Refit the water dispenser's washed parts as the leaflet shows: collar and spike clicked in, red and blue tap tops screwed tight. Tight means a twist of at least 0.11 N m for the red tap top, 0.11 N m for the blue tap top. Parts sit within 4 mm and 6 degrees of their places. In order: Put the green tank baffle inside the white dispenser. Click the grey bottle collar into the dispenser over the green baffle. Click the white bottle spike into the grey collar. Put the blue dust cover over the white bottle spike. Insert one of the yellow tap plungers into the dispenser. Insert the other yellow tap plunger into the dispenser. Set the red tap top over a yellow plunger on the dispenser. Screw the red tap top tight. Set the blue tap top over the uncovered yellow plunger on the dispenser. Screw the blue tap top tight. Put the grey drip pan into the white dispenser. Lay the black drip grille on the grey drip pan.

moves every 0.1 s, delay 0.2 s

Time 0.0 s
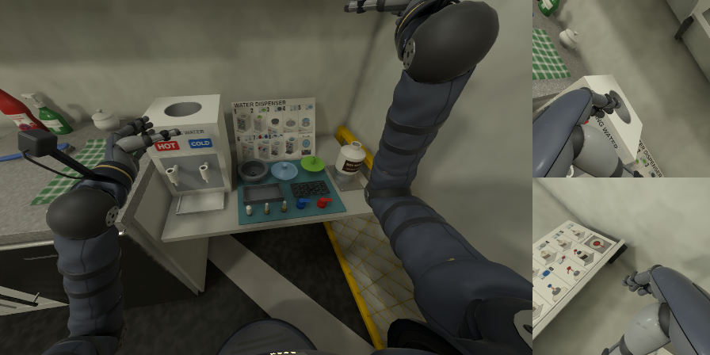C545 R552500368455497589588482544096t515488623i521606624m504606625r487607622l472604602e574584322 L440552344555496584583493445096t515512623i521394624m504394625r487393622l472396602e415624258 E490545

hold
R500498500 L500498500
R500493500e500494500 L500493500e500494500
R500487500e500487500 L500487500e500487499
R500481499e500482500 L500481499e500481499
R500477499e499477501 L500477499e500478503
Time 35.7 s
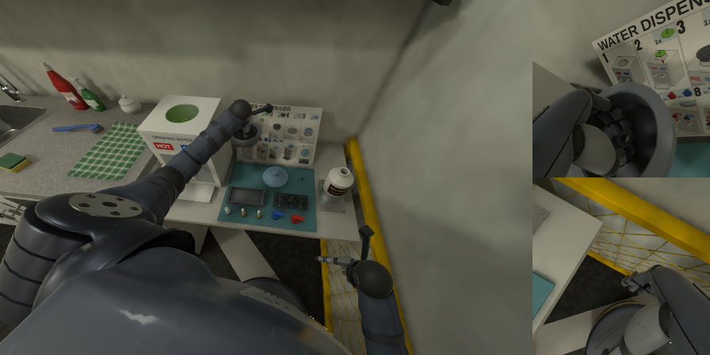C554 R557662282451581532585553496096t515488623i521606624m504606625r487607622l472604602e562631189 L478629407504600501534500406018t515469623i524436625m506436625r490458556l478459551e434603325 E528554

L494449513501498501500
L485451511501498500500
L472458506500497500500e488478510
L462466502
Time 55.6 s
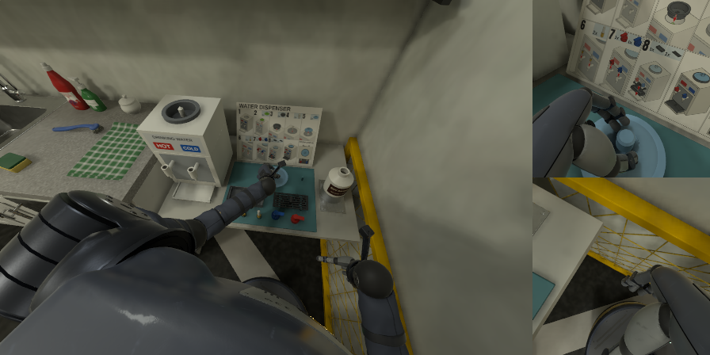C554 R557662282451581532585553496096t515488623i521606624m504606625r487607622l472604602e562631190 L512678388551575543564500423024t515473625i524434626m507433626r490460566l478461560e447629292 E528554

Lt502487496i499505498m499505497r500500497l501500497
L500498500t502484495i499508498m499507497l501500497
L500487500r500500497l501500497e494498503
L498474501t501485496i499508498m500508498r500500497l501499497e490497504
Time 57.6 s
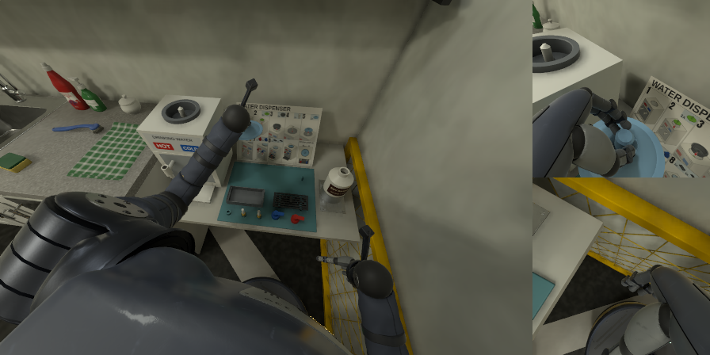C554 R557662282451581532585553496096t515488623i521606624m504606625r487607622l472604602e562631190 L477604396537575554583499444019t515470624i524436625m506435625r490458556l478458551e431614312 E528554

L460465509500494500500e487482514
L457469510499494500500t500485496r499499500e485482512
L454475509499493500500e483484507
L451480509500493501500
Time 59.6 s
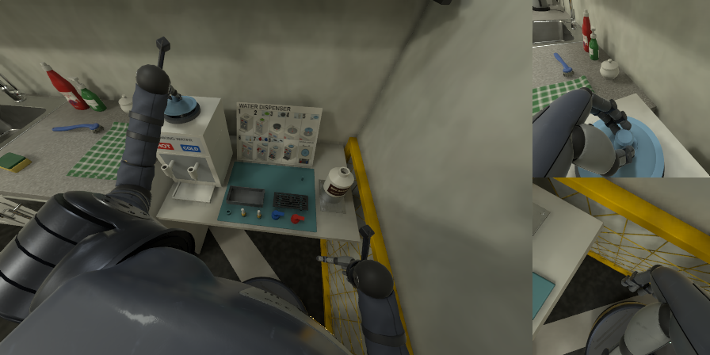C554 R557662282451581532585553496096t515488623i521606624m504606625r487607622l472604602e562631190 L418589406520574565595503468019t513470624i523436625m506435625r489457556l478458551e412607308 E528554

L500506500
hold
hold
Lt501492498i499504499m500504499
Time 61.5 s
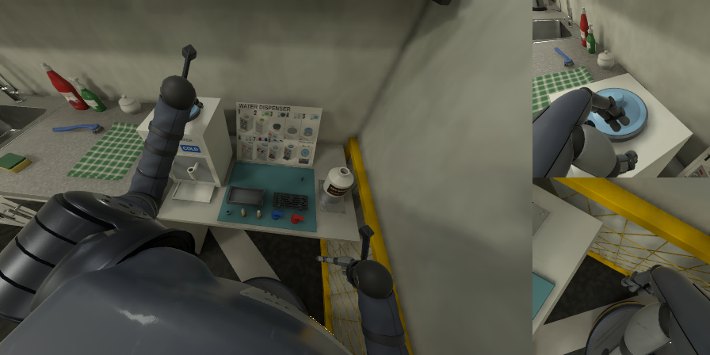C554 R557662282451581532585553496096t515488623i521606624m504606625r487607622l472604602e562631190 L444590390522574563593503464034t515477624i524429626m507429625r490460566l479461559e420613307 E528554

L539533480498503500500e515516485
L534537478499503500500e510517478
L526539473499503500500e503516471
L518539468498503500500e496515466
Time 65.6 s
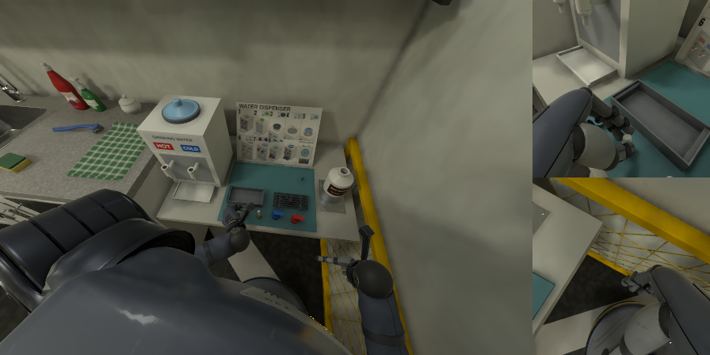C554 R557662282451581532585553496096t515488623i521606624m504606625r487607622l472604602e562631190 L475676335533579552585500447007t515467625i524444626m507445626r490460566l479461560e415623255 E528554

L500489501t500491498
L499478501t501493498m499501499r500500497l501500497
L496468504500499500500r500500497e493496503
L491462509500498500500t502494498r500499498l500499498e491496508
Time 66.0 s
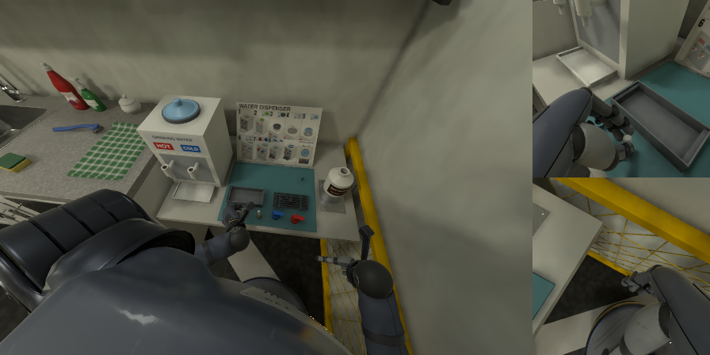C554 R557662282451581532585553496096t515488623i521606624m504606625r487607622l472604602e562631190 L475673335533579552585500447006t514465625i524445626m507444625r490460563l478461558e414623254 E528554

L482461517499496500500e490495511
L474464524499494501500e490495514
L471465528499493501500t503493498i499506498r500500499l500500499e491495518
L470465528499493501500e492495519
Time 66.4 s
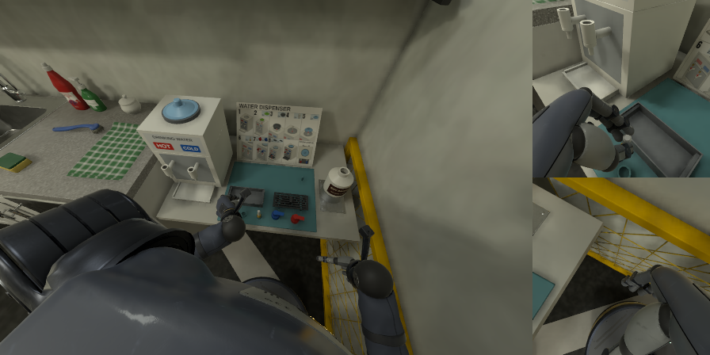C554 R557662282451581532585553497096t515488623i521606624m504606625r487607622l472604602e562631190 L469657340530580552587499451006t514465624i524445626m506445625r490459561l478460555e410621259 E528554

L470465527499493501500e492495519
L470465526499493501500i498507498r500499499e492495520
L468465524499493500500e491493519
L466465521500493500500e490491518
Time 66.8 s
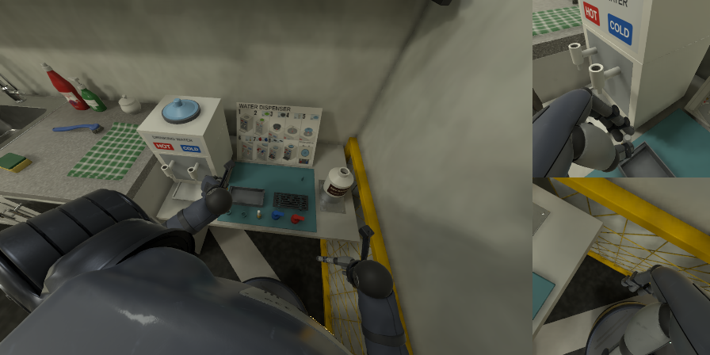C554 R557662282451581532585553496096t515488623i521606624m504606625r487607622l472604602e562631190 L456642352524581554592499460005t515465624i525445626m506445625r490459560l478460555e406619267 E528554

L464466518500493501500e489490515
L461467516499493501500e489489513
L457471514499493501500e488488507
L454478511499492501500e488489500
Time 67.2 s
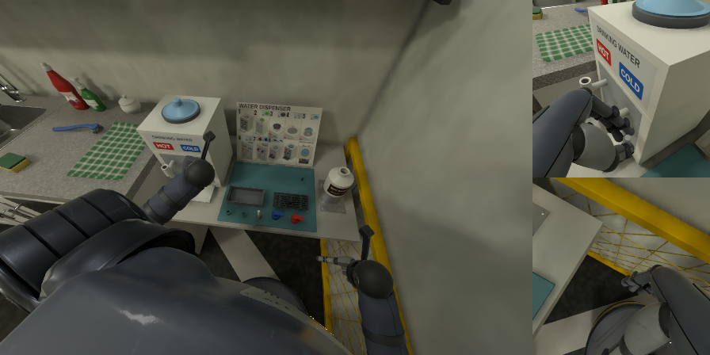C554 R557662282451581532585553496096t515488623i521606624m504606625r487607622l472604602e562631190 L440627361518582555595499470005t515465624i525446626m506445625r490458560l478460555e401614274 E528554

L451486506499492501500e488490492
L449493503499493500500e489492485
L447499501499493500500e491494481
L449504499499493501500l501499499e494496480
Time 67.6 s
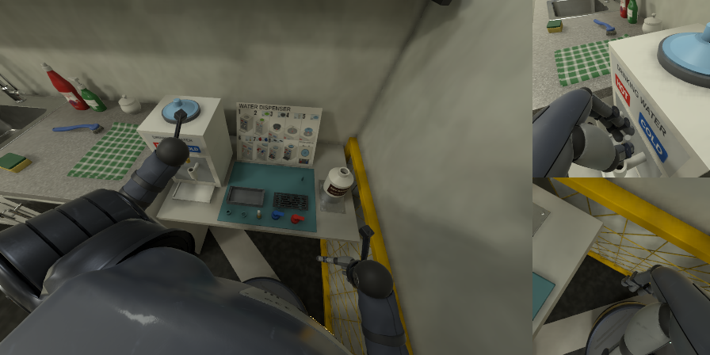C554 R557662282451581532585553496096t515488623i521606624m504606625r487607622l472604602e562631190 L422619365512583555598499479005t515465624i525446626m506445625r490458560l478460555e397611273 E528554

L461511498500494501500r500500499e498498482
L475515499500496501500
L488511500
L497504500
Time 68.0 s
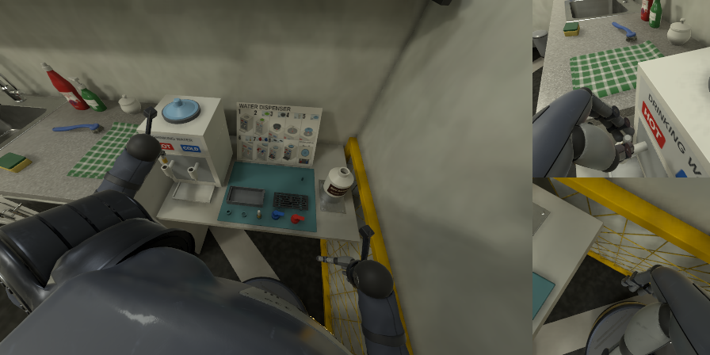C554 R557662282451581532585553497096t515488623i521606624m504606625r487607622l472604602e562631190 L400622365507583555599499489005t515465624i525446626m506445625r490458559l479459554e395609264 E528554

hold
hold
L500503498502500497500
L499507497504500495500
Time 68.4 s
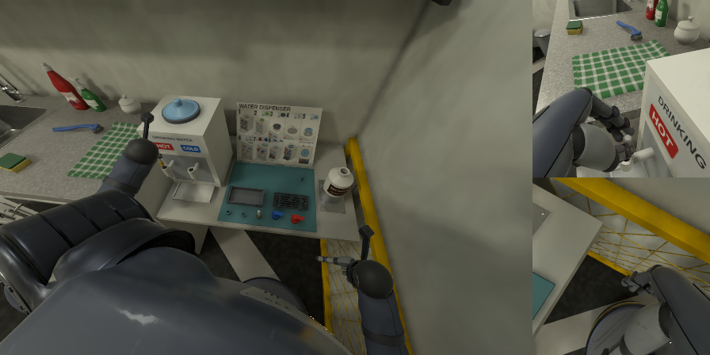C554 R557662282451581532585553496096t515488623i521606624m504606625r487607622l472604602e562631190 L398624364506583555599500490005t515465624i525446626m506445625r490458559l479459554e395609263 E528554

L499511497504499496500
L500513498502499498500
L501516500
L501518500e502502494
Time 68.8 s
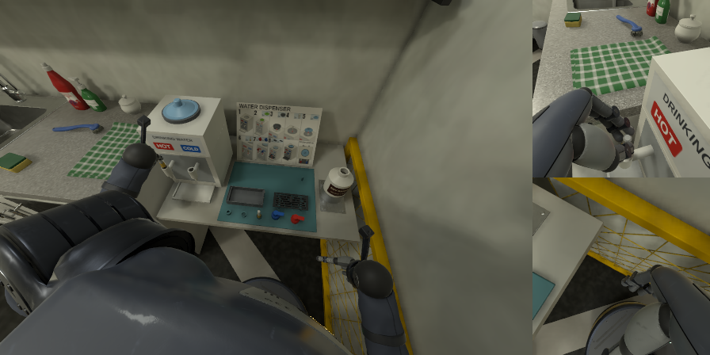C554 R557662282451581532585553496096t515488623i521606624m504606625r487607622l472604602e562631190 L398627364509581558599495490005t515465624i525446626m506445625r490458559l479459554e397611259 E528554

L500519500
L500517500
L500510500
hold
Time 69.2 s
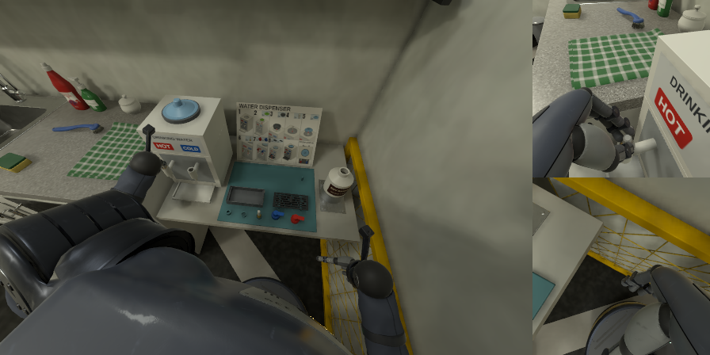C554 R557662282451581532585553496096t515488623i521606624m504606625r487607622l472604602e562631190 L398635364510580559599495491005t515465624i525446626m506445625r490458559l479459554e399613256 E528554

hold
hold
Lt502496499i499503499
L500501499t500499500i500499500
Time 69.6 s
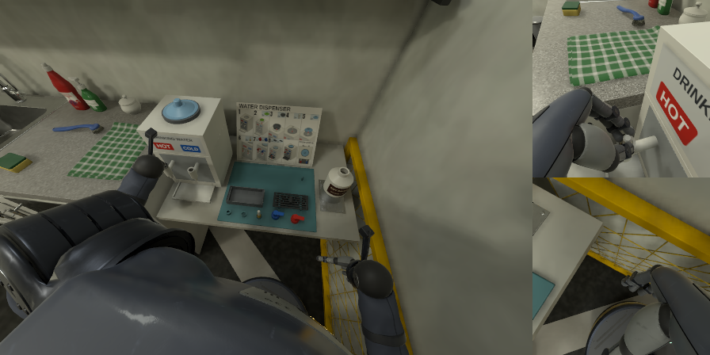C554 R557662282451581532585553497096t515488623i521606624m504606625r487607622l472604602e562631190 L398636364510580559599495491005t515466624i525446626m506445624r490458559l479459554e399613256 E528554

Lt500501500i500498500m500498500
L500500500t500503500i500497500m500497500
Lt500504500i500497500m500495501
L500497498t500507500i499490499m500490501r500500502l500501501
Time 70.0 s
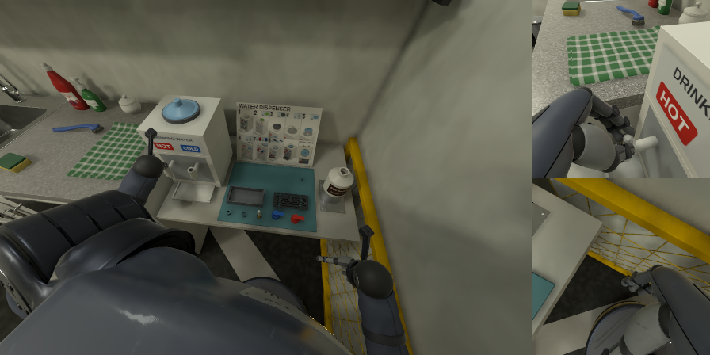C554 R557662282451581532585553496096t515488623i521606624m504606625r487607622l472604602e562631190 L398636364510580559599495490008t514467625i525444627m506445624r490458559l479459554e399613256 E528554

L499486493i499489499m500486501r500500503l500500502
L502478487500501499500i499492499m500491500r500499503l500500503
L515488481500504500500t501501500m500497501r500500502l500500503e497495484
L530503478501508501500m500501500r500500502e502497477
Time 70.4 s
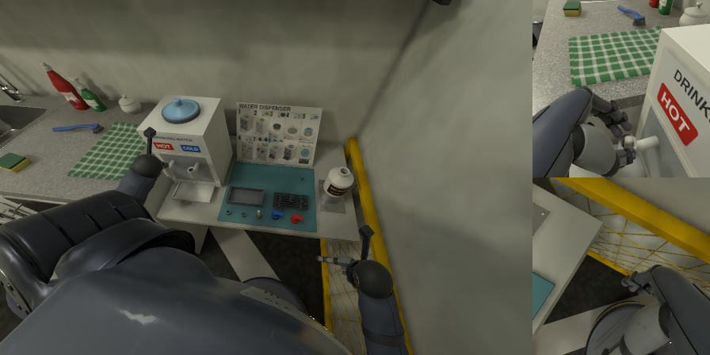C554 R557662282451581532585553496096t515488623i521606624m504606625r487607622l472604602e562631190 L398634362510580559599495491023t514473625i524436626m506435625r490458561l478460555e399613255 E528554

L539515479501509501500e508501476
L542520481500509500500r500500502l500500501e511504478
L542522482500510500500e511504480
L542522482501510500500r500501501e511503481
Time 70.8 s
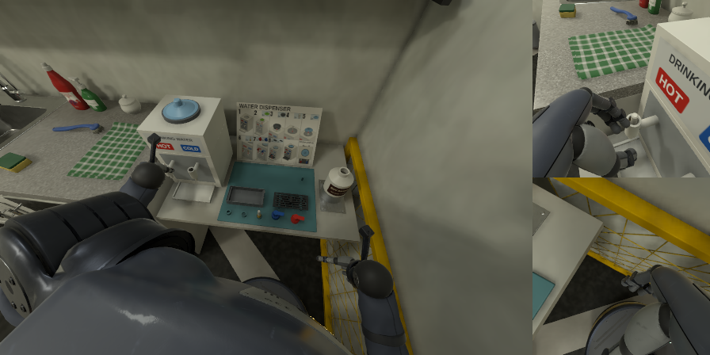C554 R557662282451581532585553497096t515488623i521606624m504606625r487607622l472604602e562631190 L412634353515580558598496480027t515474625i523432625m506433625r490458563l478460558e402612245 E528554

L543519483501510500500r500501501l500501501e512504484
L544518484500510501500e513505487
L546517484500510501500r500501501l501501501e514506490
L547515485501510500500e514506491
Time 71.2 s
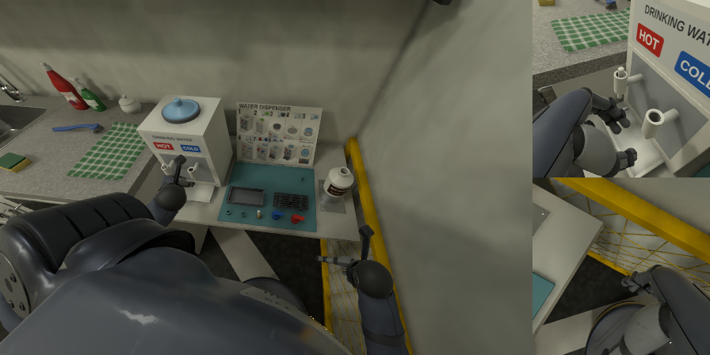C554 R557662282451581532585553496096t515488623i521606624m504606625r487607622l472604602e562631190 L431643346523580556594497466027t515474625i523432625m506433625r490459565l478460559e407614238 E528554

L546513486501510500500e514507492
L546513485501510500500e515507494
L546512484501510500500e515507494
L546512484500510500500e516507495
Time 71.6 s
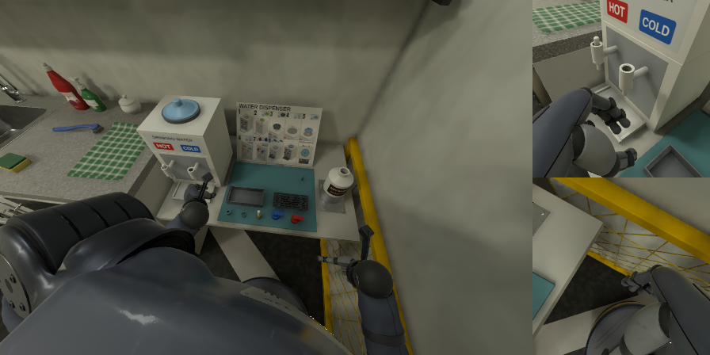C554 R557662282451581532585553496096t515488623i521606624m504606625r487607622l472604602e562631190 L451650339530580553588498452027t515474625i523432625m506433625r490460566l479461559e414617235 E528554

L546512484500510500500e514506498
L546511483501510500500e505506508
L546512483501510500500e505507510
L543513486500509500500e511508507
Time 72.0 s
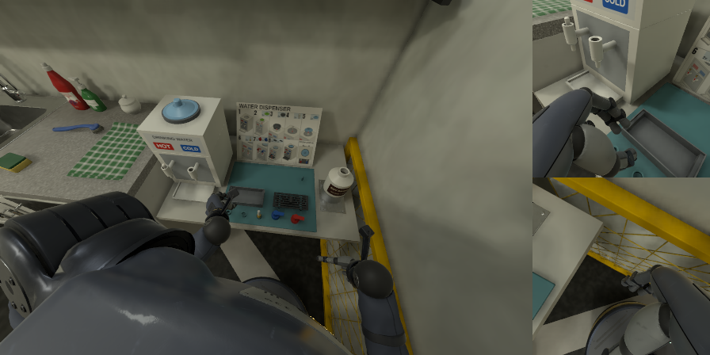C554 R557662282451581532585553496096t515488623i521606624m504606625r487607622l472604602e562631190 L472655332537579548580499440027t515474625i523432625m506433625r490460566l479461559e419620235 E528554

L533517493500506499500e510508511
L521520500500503499500e503507517
L509514502500502500500e498504514
Le498501506
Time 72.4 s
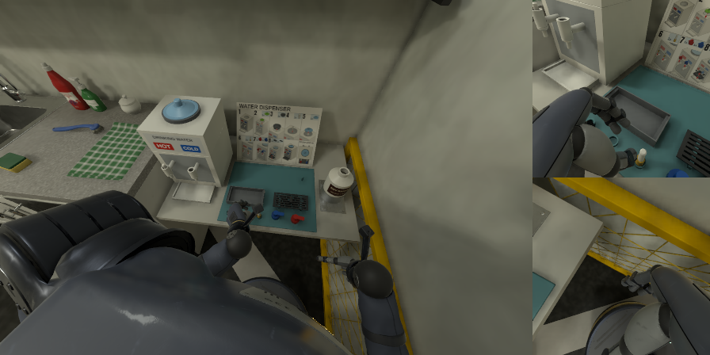C554 R557662282451581532585553496096t515488623i521606624m504606625r487607622l472604602e562631190 L487660327542579545573500432027t515474625i523432625m506433625r490460566l479461559e423623238 E528554

L500500500
hold
L500501501
L501509505
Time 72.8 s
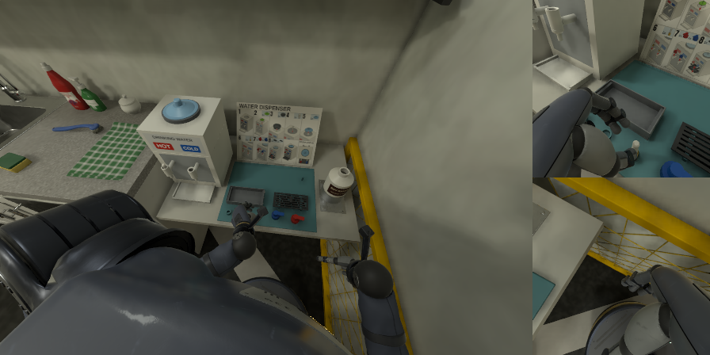C554 R557662282451581532585553496096t515488623i521606624m504606625r487607622l472604602e562631190 L490664328543579544572500431027t515474625i523432625m506433625r490460566l479461559e422624241 E528554

L502518509
L504523510
L506523509
L506518507e507505509
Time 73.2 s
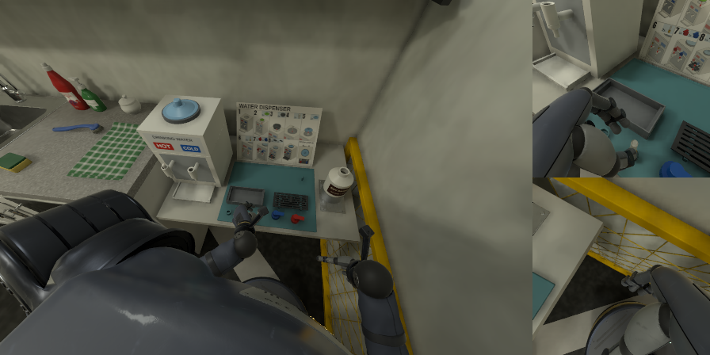C554 R557662282451581532585553496096t515488623i521606624m504606625r487607622l472604602e562631190 L490669330543579544572500431027t515474625i523432625m506433625r490460566l479461559e425626243 E528554

L504513505
L502507503
hold
hold
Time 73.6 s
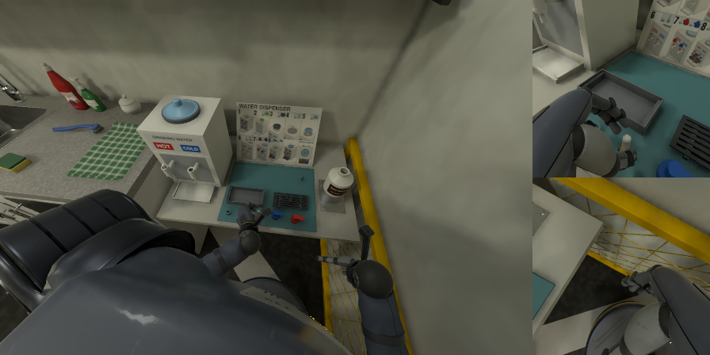C554 R557662282451581532585553496096t515488623i521606624m504606625r487607622l472604602e562631190 L492676333543579544572500431027t515474625i523432625m506433625r490460566l479461559e427627246 E528554

hold
Lt500494500i500505500m500504500
hold
Lt500494500i500505500m500504500
Lt500495500i500505500m500504500
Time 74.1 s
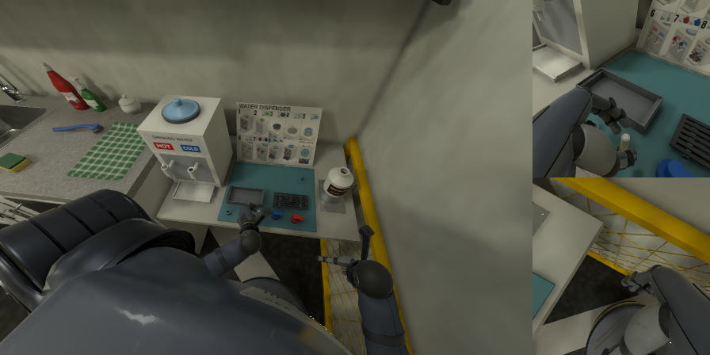C554 R557662282451581532585553496096t515488623i521606624m504606625r487607622l472604602e562631190 L493676333543579544572500431022t515471625i524435625m506435625r490460566l479461559e427627246 E528554

Lt500495500i500505500m500504500
Lt500495500i500505500m500504500
Lt500495500i500505500m500504500
Lt500498500i500506500m500504500
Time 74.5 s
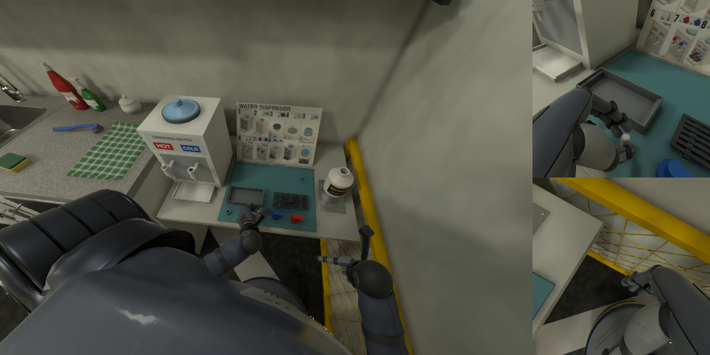C554 R557662282451581532585553496096t515488623i521606624m504606625r487607622l472604602e562631190 L493676333543579544572500431010t515465625i524441625m506440625r490460566l479461559e427627246 E528554

Lt500498499i500502499m501500500
Lt500493498i499502499m500501499r500500499l500500499
Lt501490497m500501499r500500497l500500497
Li499503499m500503499
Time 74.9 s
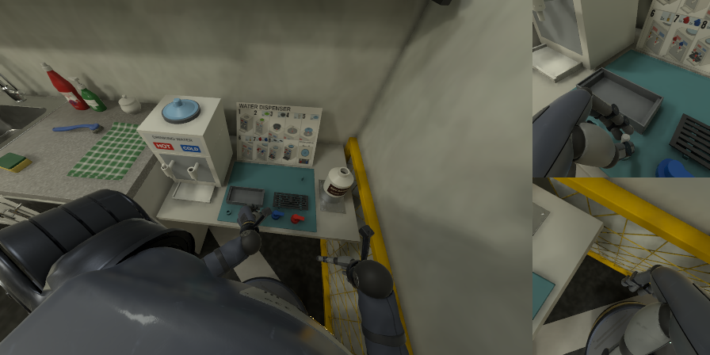C554 R557662282451581532585553496096t515488623i521606624m504606625r487607622l472604602e562631190 L493676333543579544572500431007t515465625i524444626m506442625r490460566l479461559e427627246 E528554

L500495500t501493498r500500497l501500497
L500485500i499505498r500500497
L496474501l500499498
L491467504500501500500e488496503
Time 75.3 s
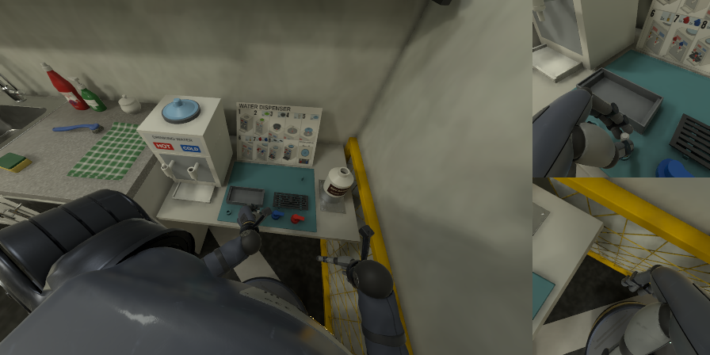C554 R557662282451581532585553496096t515488623i521606624m504606625r487607622l472604602e562631190 L493675333543579544572500431006t515462625i524443626m507441625r490460562l479461556e427627246 E528554

L479468510499502501500i500504499r500499498l500499499e476492509
L466475516499504501500e464486514
L458479520499506500500e455479516
L457478521499506500500e453474518
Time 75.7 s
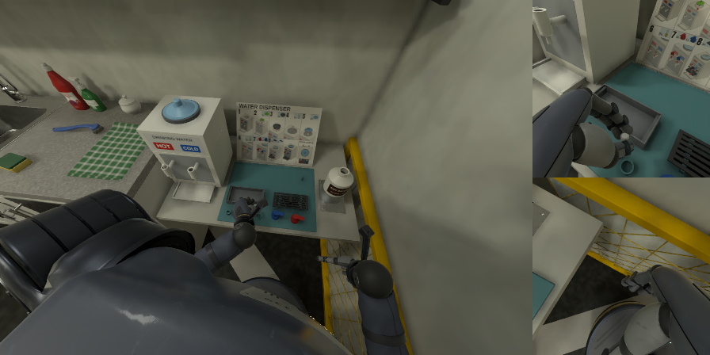C554 R557662282451581532585553497096t515488623i521606624m504606625r487607622l472604602e562631190 L486662336543580543571500429005t515463625i524443626m507441625r490459560l479460554e417624249 E528554

L459474521500505501500e455470520
L462471522500505501500
L466467522499506501500
L469464522499506501500
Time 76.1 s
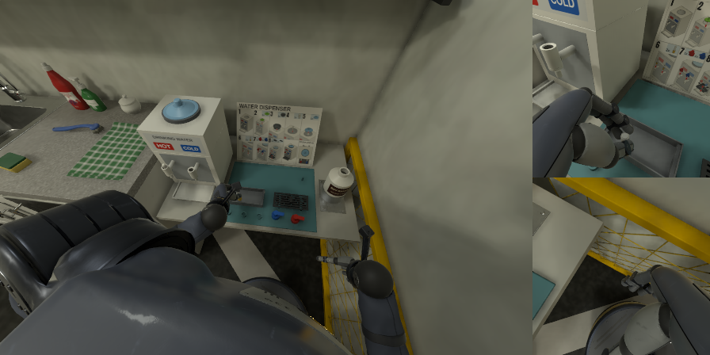C554 R557662282451581532585553497096t515488623i521606624m504606625r487607622l472604602e562631190 L468651345546580538564500424005t515463625i525443626m507441625r491459559l479460554e397611257 E528554

L469464521500505502500e467457521
L469464520500505502500
L466466518499505501500
L462470515499506501500e486472487
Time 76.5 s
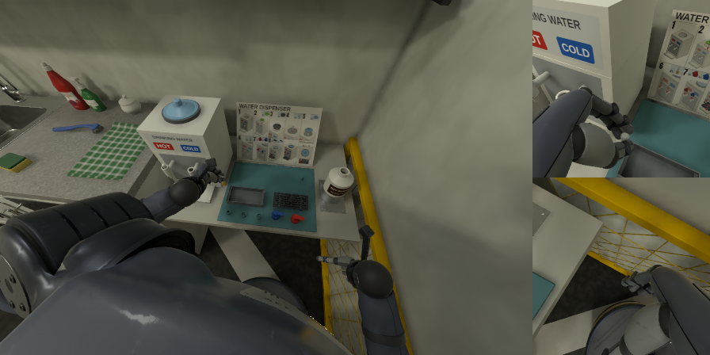C554 R557662282451581532585553496096t515488623i521606624m504606625r487607622l472604602e562631190 L454636354547582533558500418005t515463625i525443626m507441626r491459559l479460554e383592265 E528554

L457474512500506501500t502494498m499504498r499499499l500500499e496489474
L453478509500505501500e501499470
L457487507500504501500e503503476
L468500505500503500500e505508484
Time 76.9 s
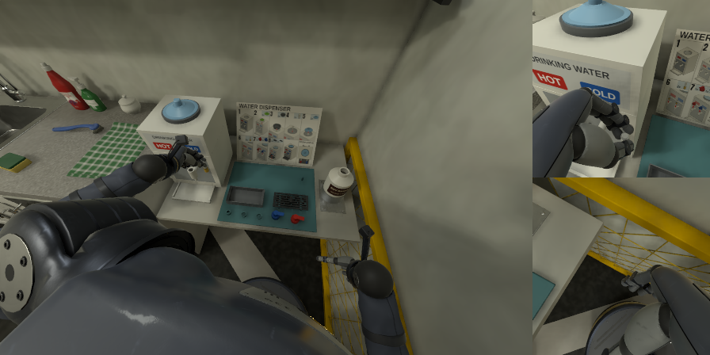C554 R557662282451581532585553496096t515488623i521606624m504606625r487607622l472604602e562631190 L437624360549583528550500413005t516463625i525443626m506442625r490459559l479459554e379585257 E528554

L482506503500502500500e505508490
L493504501e503505496
hold
hold
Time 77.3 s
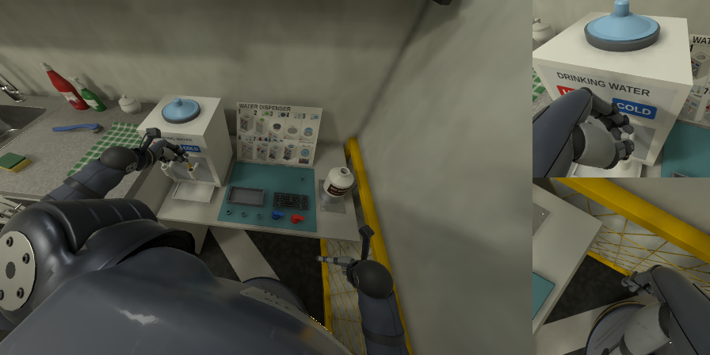C554 R557662282451581532585553496096t515488623i521606624m504606625r487607622l472604602e562631190 L425623361550583526546500411005t516463625i525443626m506443625r490458559l478460553e381587252 E528554

hold
L501505499502500502500
L503510499503500504500e509515495
L503512499e511519495
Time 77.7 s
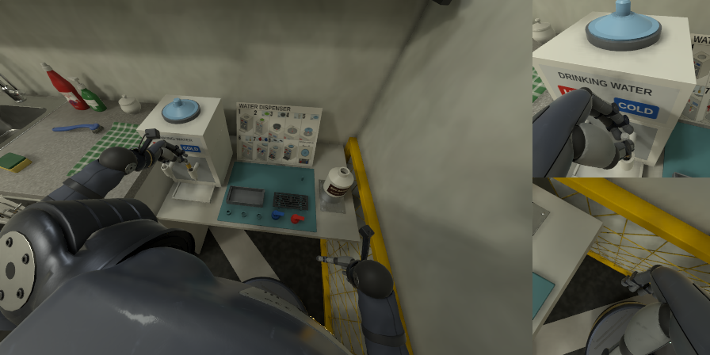C554 R557662282451581532585553496096t515488623i521606624m504606625r487607622l472604602e562631190 L425623361550583526546500411005t516463625i525443626m506443625r490458559l478460553e381587252 E528554

L502513499e510516496
L500516499
L499518500
L500518500
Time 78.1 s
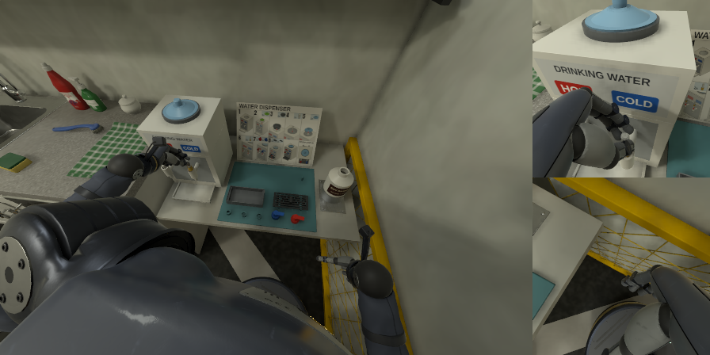C554 R557662282451581532585553496096t515488623i521606624m504606625r487607622l472604602e562631190 L426629361547584528546504411005t516463625i525443626m506443625r490458559l478460553e385594250 E528554

L500516500
L500509500
L500503499t500493498i498504498m500502499
hold
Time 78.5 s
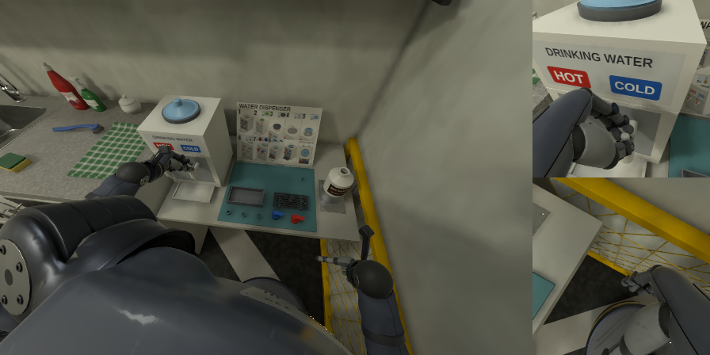C554 R557662282451581532585553496096t515488623i521606624m504606625r487607622l472604602e562631190 L426636361547584528546504411005t516463625i525443626m506443624r490458559l478460553e387597249 E528554

hold
L500501500t501495499i499503499m500501500
L500500500t500498500i500501500
Lt500501500i500499500m500499500
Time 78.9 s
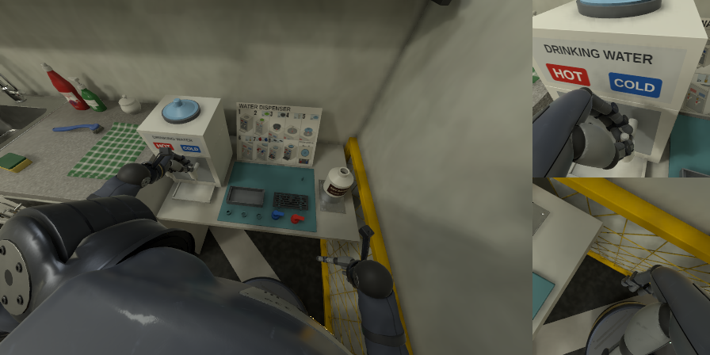C554 R557662282451581532585553496096t515488623i521606624m504606625r487607622l472604602e562631190 L426636361547584528546504411005t515463625i523443625m506442624r490458559l478460553e387597249 E528554

L500499500t500502500i500498500m500498500
Lt500503500i500497500m500496500
L499496500t500504500i500496500m500495500
L495486497t500509500i500492500m500491501r500501503l500501502
